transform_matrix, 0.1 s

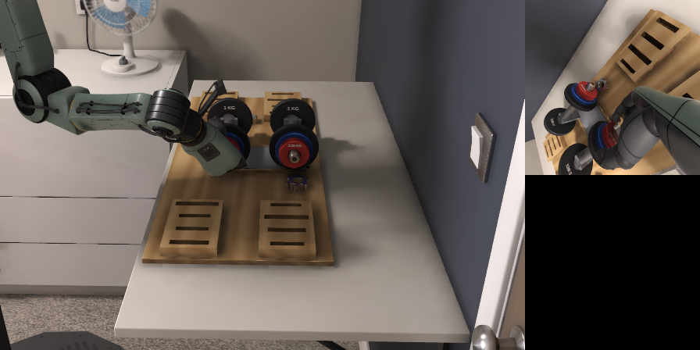R 456 -273 133, 58 78 -26, 30 -50 -81, 43, tips 20 13 148, 20 99 150, 8 53 89, -13 48 80. Base. Camera -144 -1385 738, 46 75 -48, 85 -52 1
matrix: 0.759 0.303 0.576 0.456 -0.391 -0.496 0.776 -0.273 0.520 -0.814 -0.258 0.133; gripper: 0.043; thumb: 0.020 0.013 0.148; index: 0.020 0.099 0.150; middle: 0.008 0.053 0.089; ring: -0.013 0.048 0.080
base: 0.000 0.000 0.000

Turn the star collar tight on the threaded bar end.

matrix: 0.760 0.303 0.576 0.450 -0.390 -0.496 0.776 -0.268 0.521 -0.814 -0.259 0.130; middle: 0.008 0.053 0.090; ring: -0.013 0.048 0.079
